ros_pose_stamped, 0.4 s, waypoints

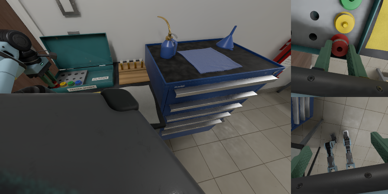R 499 -118 346, 1 0 -100, 0 -100 0, 110. L 4 685 52, 1 1 -100, -42 -91 -1, 28. Base. Head 54 49. Camera 177 63 395, 38 54 -75, 81 -58 0
right_pose: {position: {x: 0.4992, y: -0.1176, z: 0.3460}, orientation: {x: -1.000, y: 0.000, z: -0.006, w: 0.001}}
right_gripper: {position: 0.1100}
left_pose: {position: {x: 0.0042, y: 0.6848, z: 0.0516}, orientation: {x: -0.977, y: 0.213, z: -0.002, w: 0.004}}
left_gripper: {position: 0.0276}
base: {forward: 0.0000, left: 0.0000, turn_left: 0.000}
head: {pan: 0.950, tilt: 0.852}

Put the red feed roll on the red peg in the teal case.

right_pose: {position: {x: 0.4991, y: -0.1178, z: 0.3455}, orientation: {x: -1.000, y: 0.000, z: -0.006, w: 0.001}}
left_pose: {position: {x: 0.0043, y: 0.6848, z: 0.0417}, orientation: {x: -0.977, y: 0.213, z: -0.001, w: 0.003}}
left_gripper: {position: 0.0229}
base: {forward: 0.0001, left: -0.0002, turn_left: 0.000}
